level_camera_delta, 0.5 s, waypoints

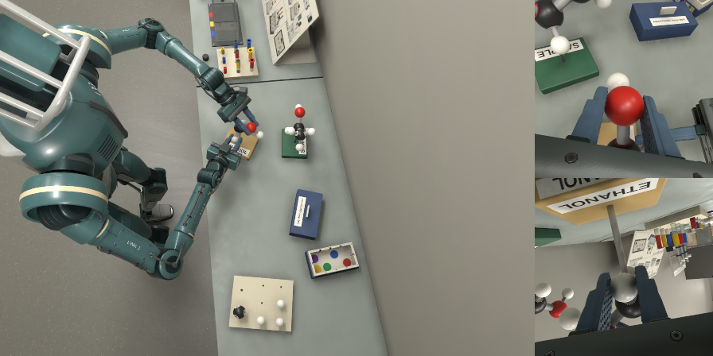R -41 1187 626, 37 33 87, -92 0 40, 24. L 14 1125 642, 62 64 -46, -60 0 -80, 34. Base. Camera 1292, 6 93 37, 100 -6 0

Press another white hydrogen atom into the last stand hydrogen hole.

R505489513500500500491 L493516493500500500466 B500500500
